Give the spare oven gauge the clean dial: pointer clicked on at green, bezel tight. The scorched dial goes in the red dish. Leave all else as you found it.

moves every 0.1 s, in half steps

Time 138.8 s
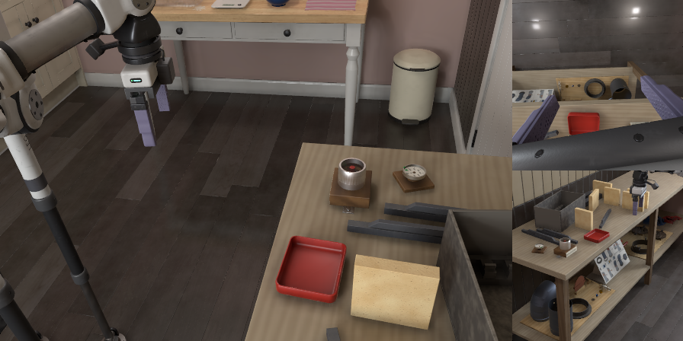C536 R449607435500600501505499600110e385569374

hold
B504500500
B515500500
B531500500
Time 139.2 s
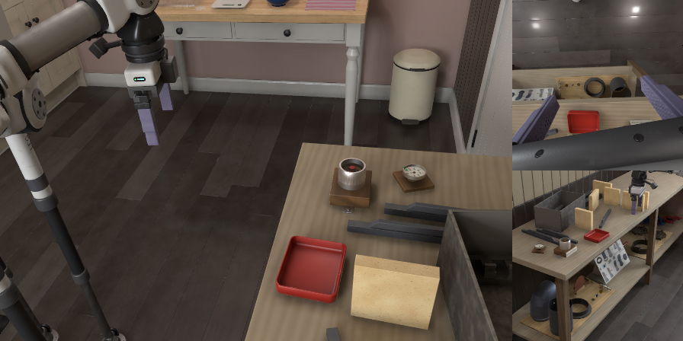C536 R452607434500600501505499600110e387569374

B545500500
B555499500
B560499501
B560500501
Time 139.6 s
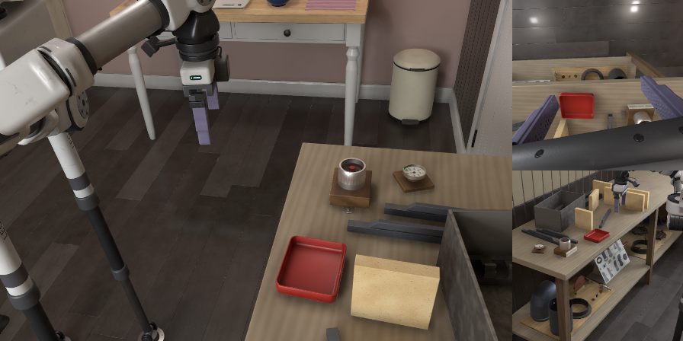C536 R476607433500600501505499600110e409569373

B555500500
B547500500
B535499500
B520500500
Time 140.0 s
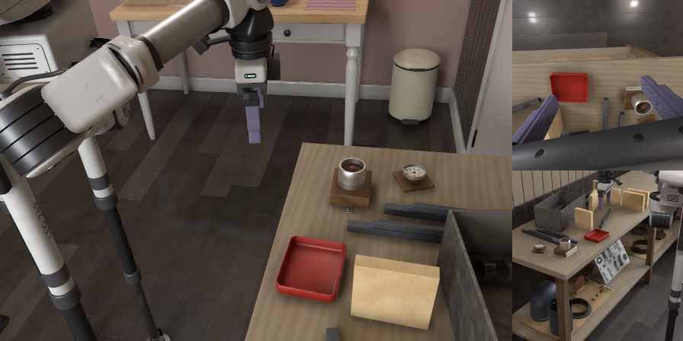C536 R494608432500600501505499600110e429569372

hold
hold
hold
hold
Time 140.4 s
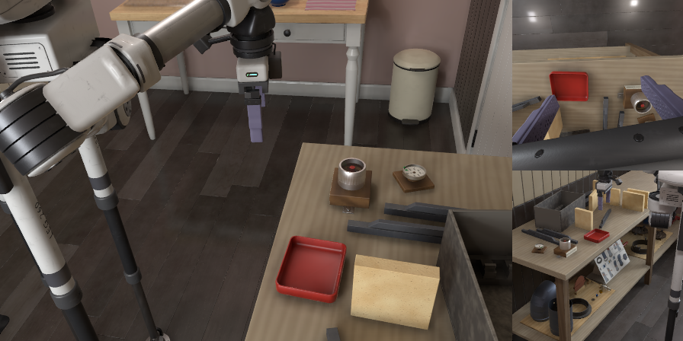C536 R494607433500600501505499600110e431569372

hold
hold
hold
R509506504500528500468
R519514510500558500500
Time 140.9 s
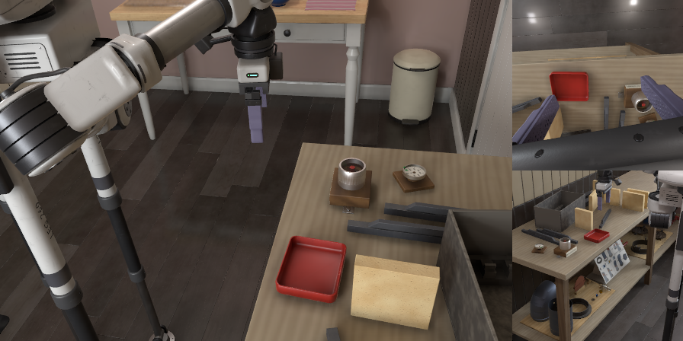C536 R495608433500600501512499599110e431568372

R531526518500584500500e529490510
R544534524501600498500e552512505
R556542527501610498500e567522508
R560544530499612497500e569520512
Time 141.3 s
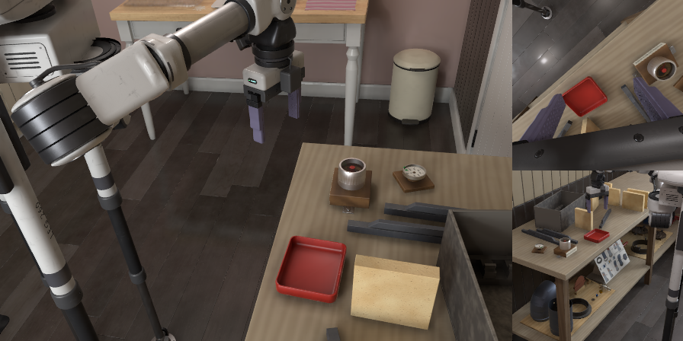C536 R504615437500600501572499569084e440568375

R557546533499612497500e568520516
R557546533501612498500e567522518
R558546531501612498500e564514523
R560546532501614498500e563518524
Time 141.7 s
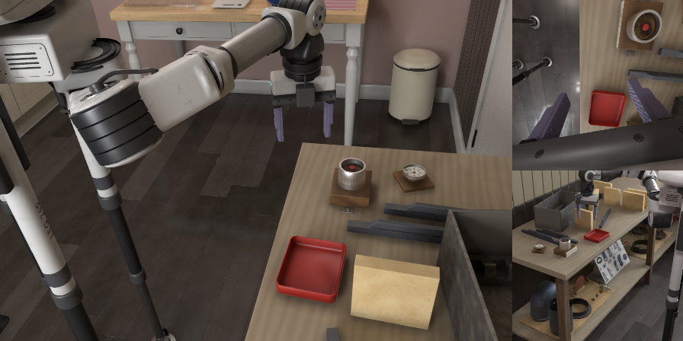C536 R516624444500600500600500495078e455572378

R560546532499614497500e560510530
R560546532499612497500e560516530
R558544531499612497500e558520531
R558544531501612498500e553516532
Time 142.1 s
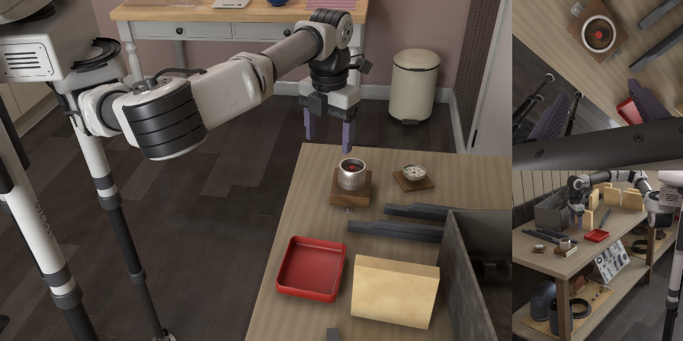C536 R529634450500600499564499423078e468575385

R557542530501612498500
R552538527501612498500
R541530522499612497500
R528522516499610497500e522494524
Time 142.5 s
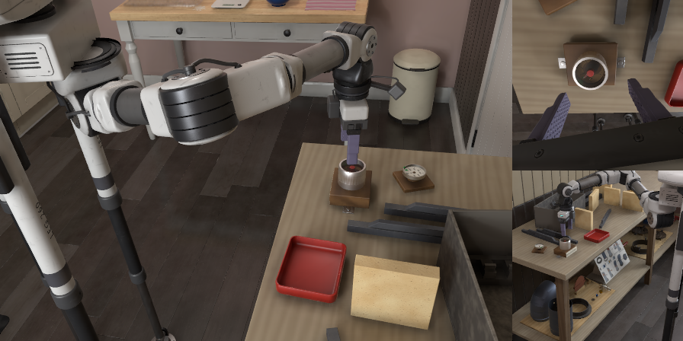C536 R540643456499600499488499401078e477575393

R518514509501602498500e515512510
R509508504501586498500e509518501
R504504501500556500500e503504502
R501500503500528500500
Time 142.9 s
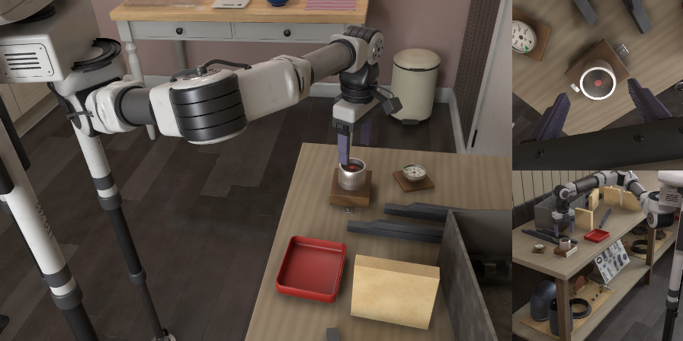C536 R542645457499600499434499425078e479576394

R501500503
hold
hold
hold
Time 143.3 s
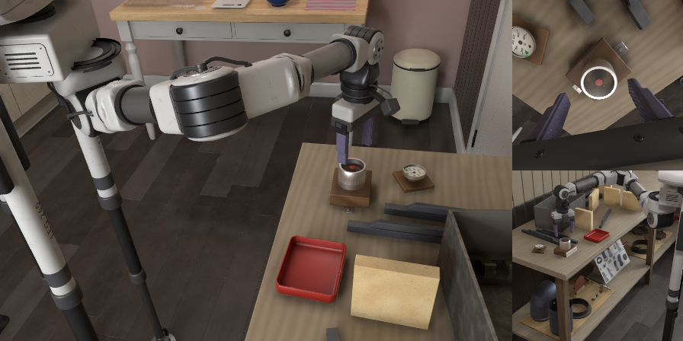C536 R542645458499600499431499428078e480576395

R497514501
R494530501
R494540501
R497542501
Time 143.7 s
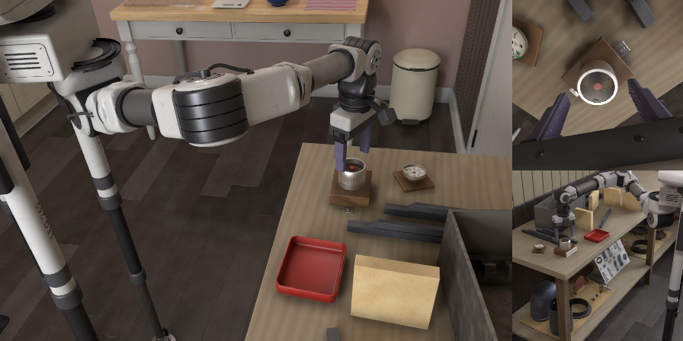C536 R541651458499600499431499428078e480578394

R500536500
R500530500
R500524500
R500520500
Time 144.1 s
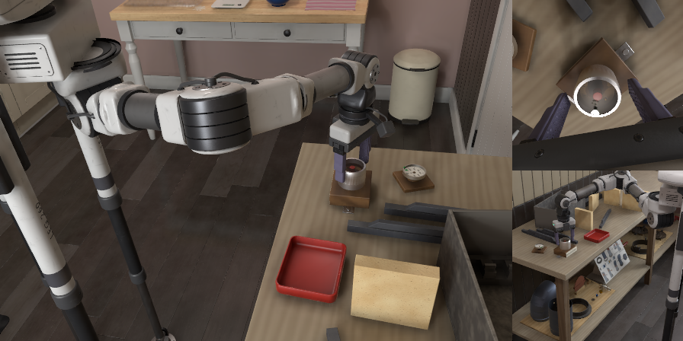C536 R542657458499600499431499428078e481581394

R500512500
R500508500
hold
R500502500
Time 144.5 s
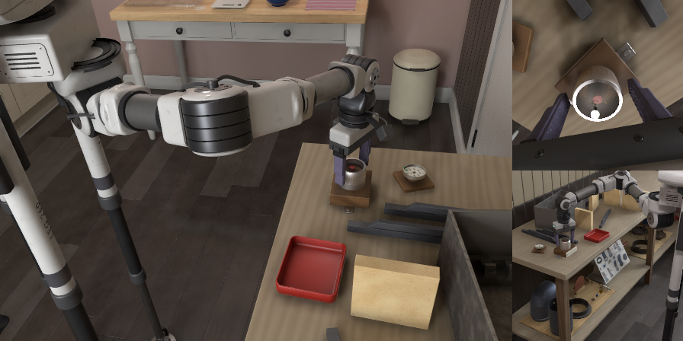C536 R542659458499600499431499428078e481582394

R500500500500500500470
hold
hold
hold
hold
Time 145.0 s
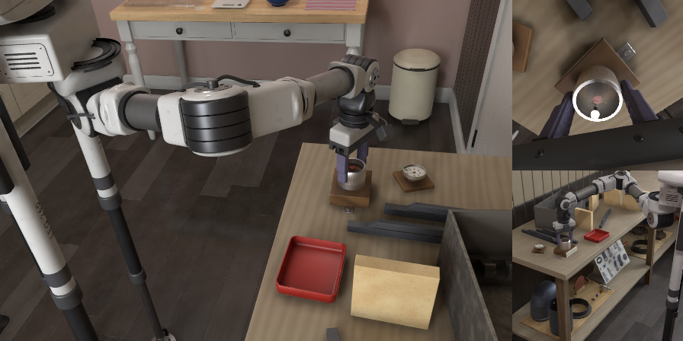C536 R542659458499600499431499428060e481582394

hold
hold
hold
R501500498500486500500
R501500498500466500500
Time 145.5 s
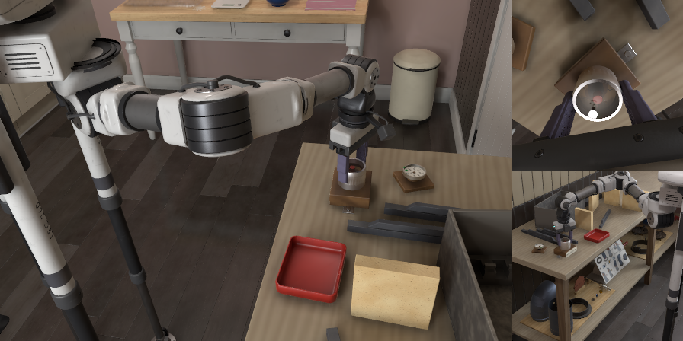C536 R542659458499600499435499424058e481582394

R501500498500442500500
R500500500500422500500
R500500500500404500500
R501500498500396500500
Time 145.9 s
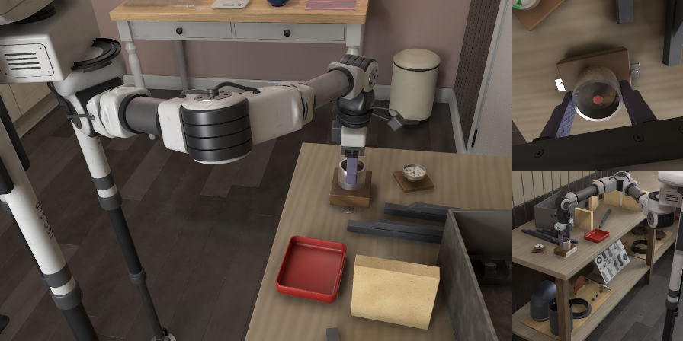C536 R542659458500600499489499401058e481584393

R501500498500394500500
R501500498499392502500
R502500501497392501500
R502500501498392499500
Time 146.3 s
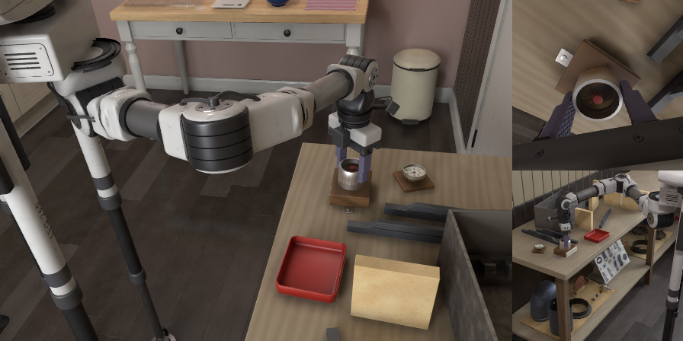C536 R542658458500600500554500416058e481588392

R503500499498392499500
R501500498498392499500e501520496
R501500498498392499500
R502500501498392499500
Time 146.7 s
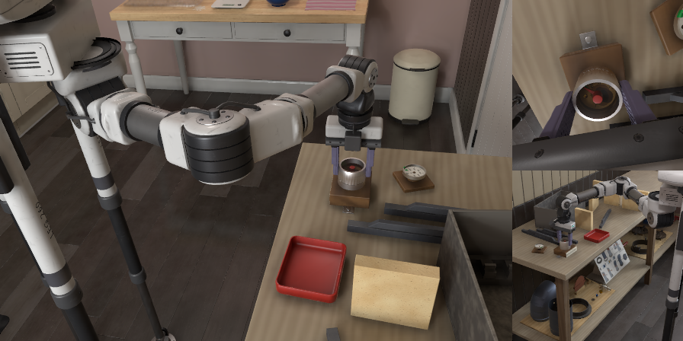C536 R542658458501600501599499488058e481591391

R502500501498392499500
R502500501498392499500
R500500500500392500500
R500500500500392500500
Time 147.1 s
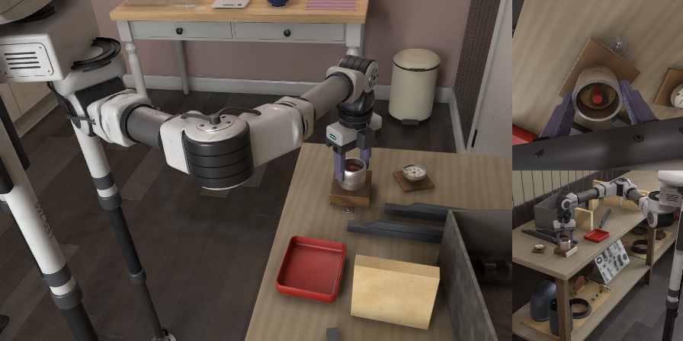C536 R542658458500600501584499554058e481593391

R500500500500392500500
R500500500500392500500
R500500500497392501500
R500500500497396501500
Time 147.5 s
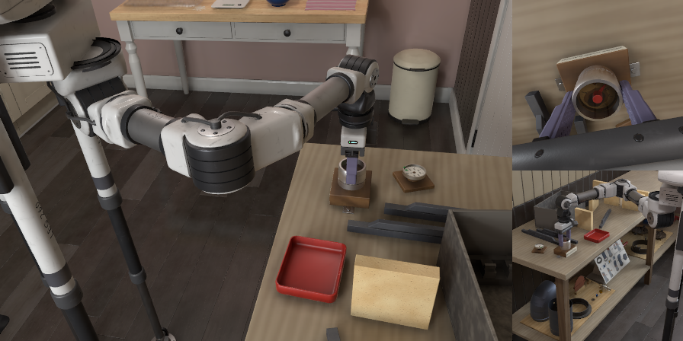C536 R542658458500600501512499599058e481595391

R500500500499408502500
R500500500499426502510
R500500500498456499509
hold
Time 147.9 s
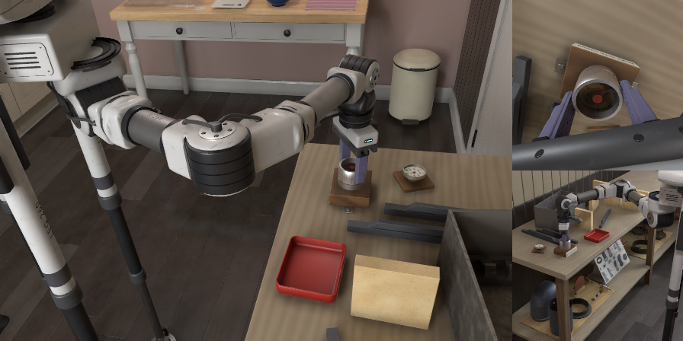C536 R542658458500600501469499595066e481596391

hold
R500500500499506502500
R500500500500528500500
R500500500500556500500
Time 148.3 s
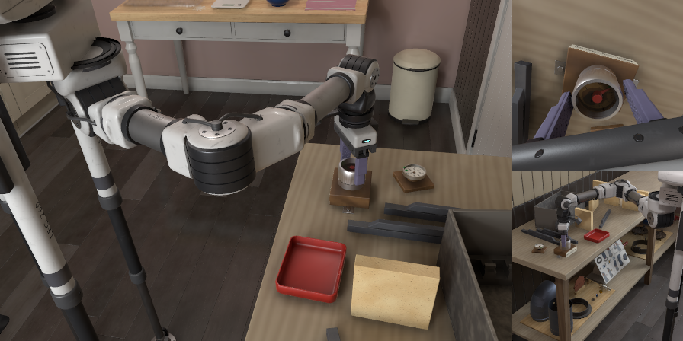C536 R542658458500600501482499598067e482595391

R500500500500582500500e500502500
R500500500500598500500
R500502500501606498500
R500500500501606498500
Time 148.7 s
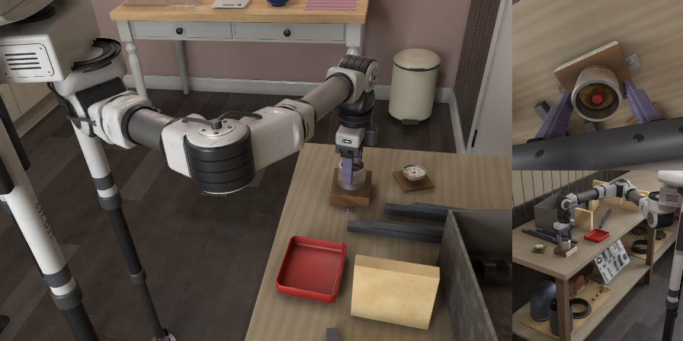C536 R542658458500600501550499587067e481595391

R500500500501606498500
R501500498500608500500
R500500500502608501500
R500500500503606499500
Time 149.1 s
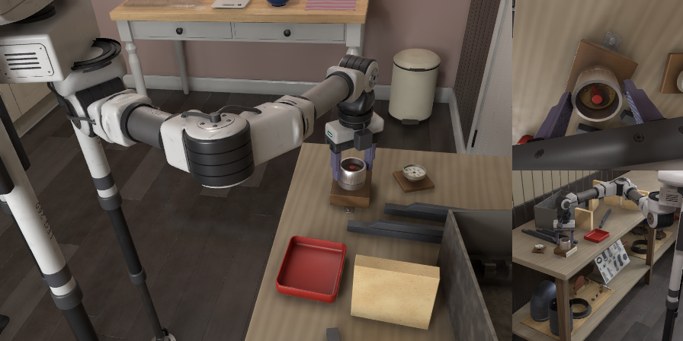C536 R542658458500600501596499527067e481593391

R500500500501606498500
R500500500500608500500
R500500500500608500500
R500500500500606500500
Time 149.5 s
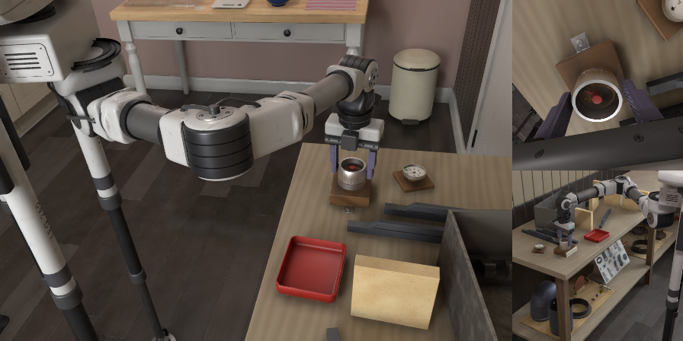C536 R542659458501600500587499451067e481590392

R500500500501606498500
R500500500501608498500
R500500500500608500500
R500500500500606500500
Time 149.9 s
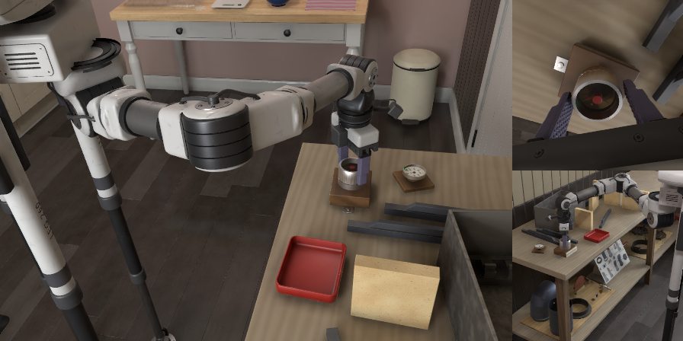C536 R542658458500600499528499404067e481587392

R500500500500606500500
R500500500500606500500e501490503
R500500500500608500500
R500500500501606498495
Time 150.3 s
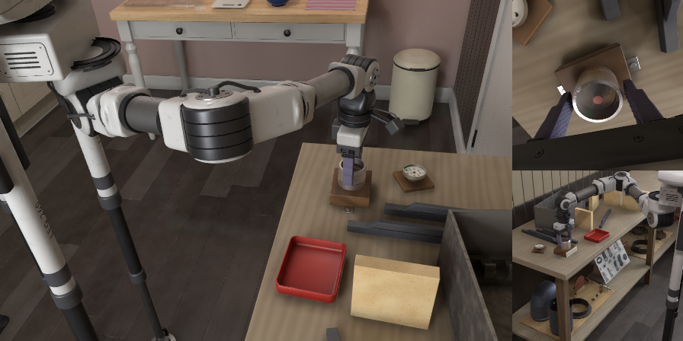C536 R542659458499600499452499412067e482584393

R500500500501592498500
R498498499500572500500
R500500500500542500500
R500500500500516500500
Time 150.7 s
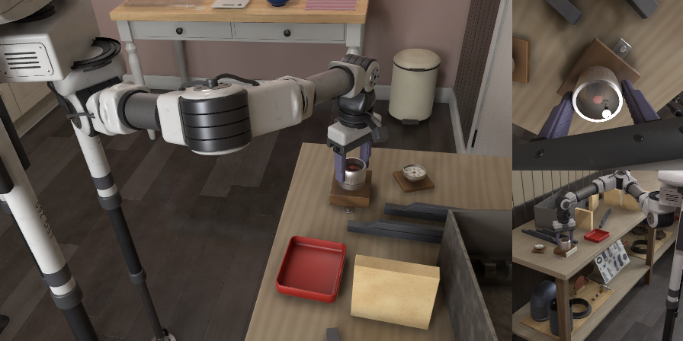C536 R542658458500600499420499441062e481582394

R500500500
R500500500500500500486
hold
hold
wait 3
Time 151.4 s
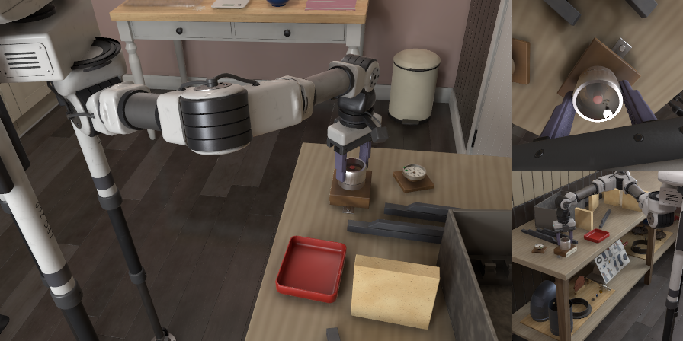C536 R542658458500600499419499441058e481582394

R500500500500472500500
R500500500500440500500
R500500500500416500500
R500500500499402502500
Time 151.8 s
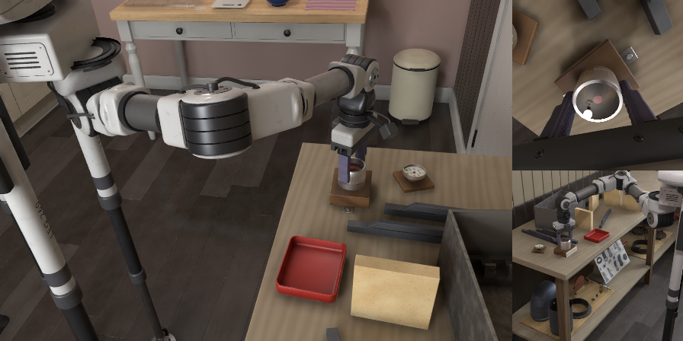C536 R542658458500600500446500416058e481583394

R500500500499394502500
R500500500499392502500
R500500500497394501500
R500500500497394501500
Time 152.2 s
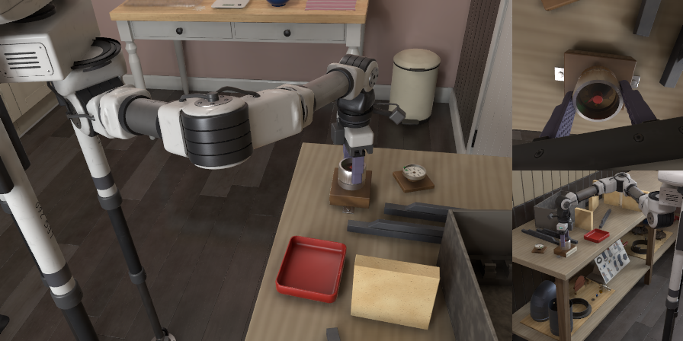C536 R542658458501600500520500402058e481586392

R500500500497392501500
R501500498497392501500e501520496
R501500498497394501500
R501500498497394501500
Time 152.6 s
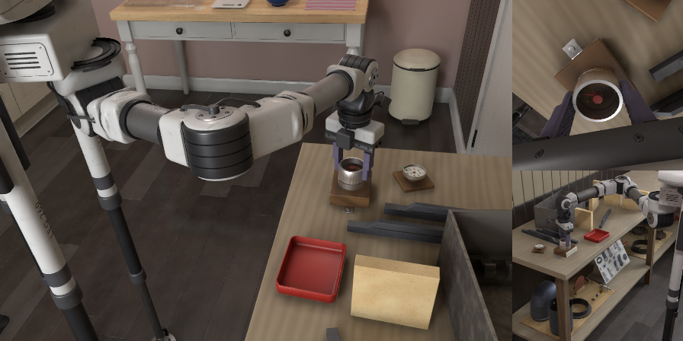C536 R542658458500600501583500444058e481590392

R501500498498392499500
R501500498498392499500
R501500498498394499500
R501500498498394499500
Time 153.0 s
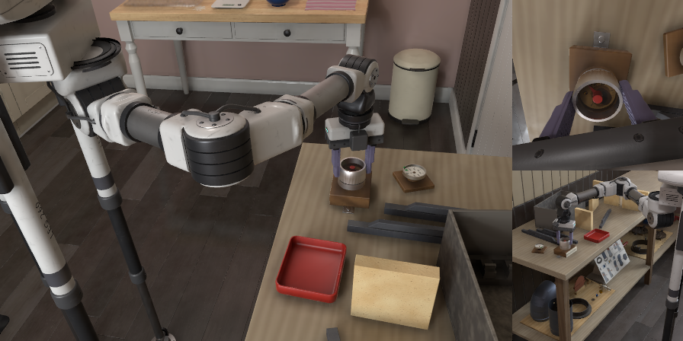C536 R541658458500600501598500518058e481592391

R501500498498392499500
R501500498498392499500
R503500499498392499500
R503500499498394499500
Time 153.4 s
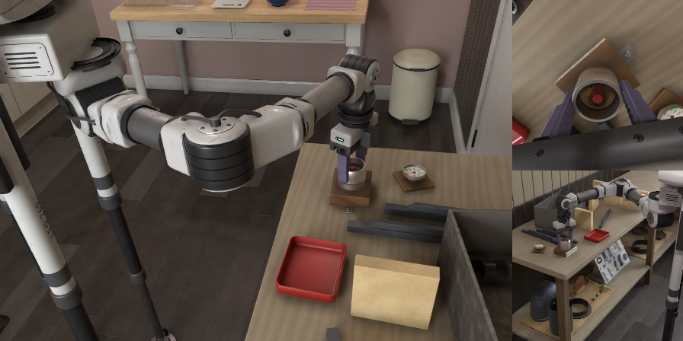C536 R541658458499600501557499582058e481594391

R503500499498394499500
R503500499498396499500
R503500499499408497500
R503500499499426497510
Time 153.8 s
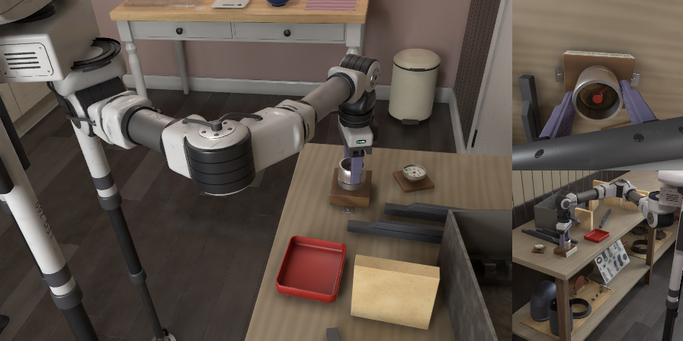C536 R541658458499600501495499600058e481596391

R503500499498456499509
hold
hold
R499500502501504498500
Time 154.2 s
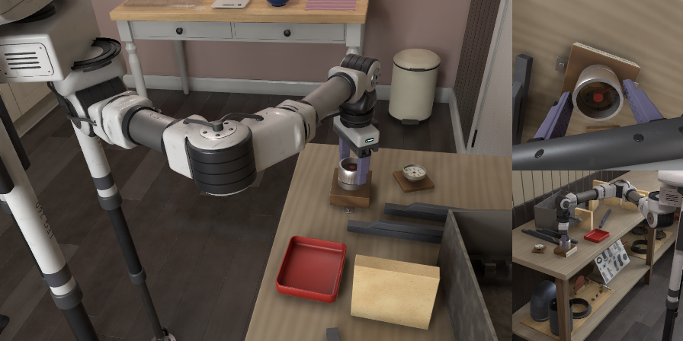C536 R542658458499600500469499595067e482596391

R499500502501528498500
R500500500500556500500
R500500500500582500500
R500500500501598498500e498498499
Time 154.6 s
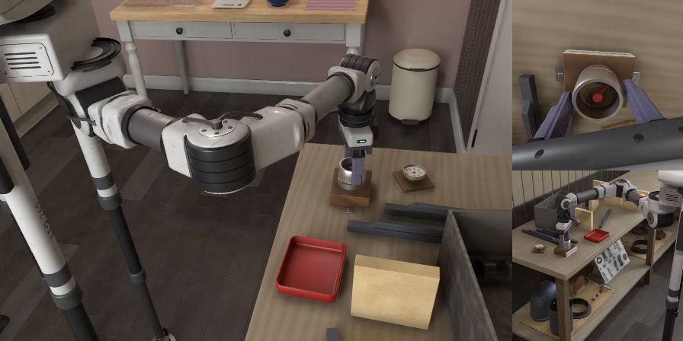C536 R542658458500600501504499600067e482595391

R500500500501606498500
R500500500500608500500
R500500500500608500500
R500500500501606498500
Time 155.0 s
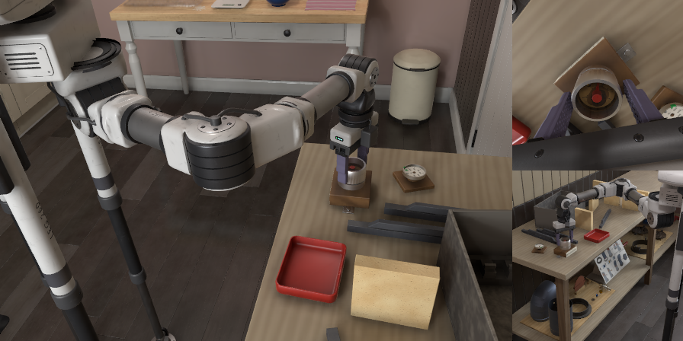C536 R542658458500600500573500568067e481593391

R500500500501606498500
R500500500501608498500
R500500500500608500500
R500500500502606501500
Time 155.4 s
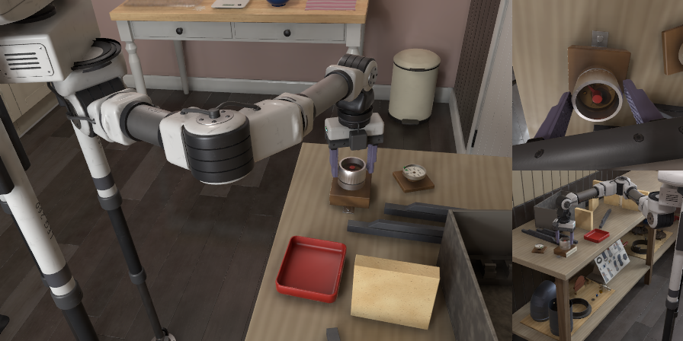C536 R542658458501600500600499498067e481591392

R500500500501606498500
R500500500501608498500
R500500500501608498500
R500500500500606500500e502494504
